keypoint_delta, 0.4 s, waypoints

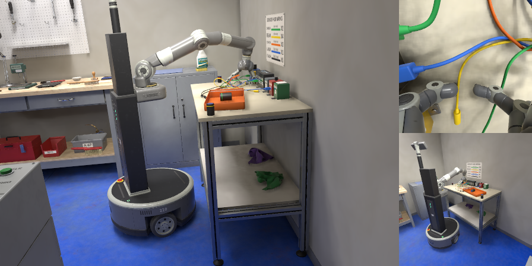R 286 407 2391, -13 99 7, -98 -14 15, 25, tips 0 -25 157, 30 125 157, 0 23 160, -30 122 159. Base. Camera 1274, -2 30 95, 100 8 0

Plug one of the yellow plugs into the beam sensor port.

R487500512502501501493499496t500500500i500501499m500500500r500503497 B500500500
